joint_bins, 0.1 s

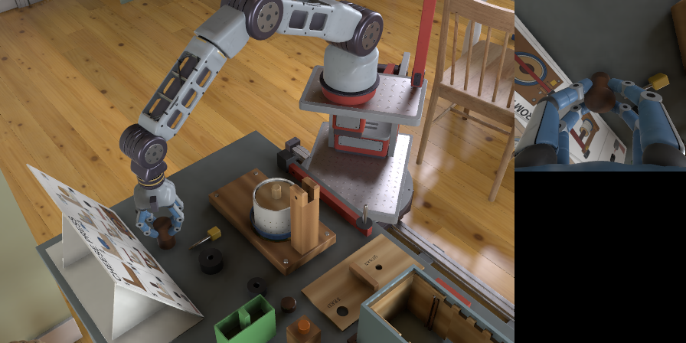R joints 27 56 68 0 56 -142, 915 -325 65, 0 0 -100, -42 91 0, 21, tips 20 -18 145, 18 19 146, -18 19 145, -18 -19 146. Torso joints 404. Base. Camera 1705 223 1087, -69 -26 -68, -30 95 -5

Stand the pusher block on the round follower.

128 128 128 128 128 128 10 128 128 128 128 128 128 128 128 128 128 128 128 128 128 128 128
